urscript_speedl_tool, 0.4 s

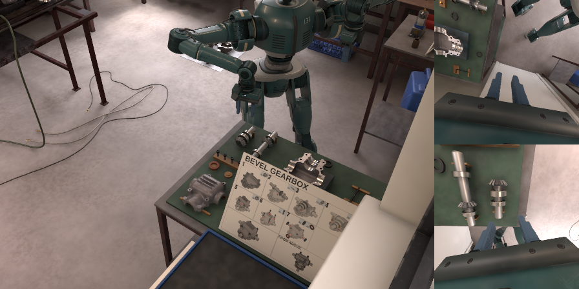R 103 1153 1397, -1 100 0, -93 -1 37, 50. L 474 897 1407, -1 100 0, 52 1 85, 22. Base. Camera 2157, -1 69 72, 100 1 0

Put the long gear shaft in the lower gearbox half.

speedl(in_tool([0.000, 0.000, 0.000, 0.00, 0.00, 0.00]), a=5) # right
rq_move(140) # right
speedl(in_tool([0.000, 0.000, 0.000, 0.00, 0.00, 0.00]), a=5) # left
rq_move(204) # left
set_base([0.194, 0.153, -0.253])
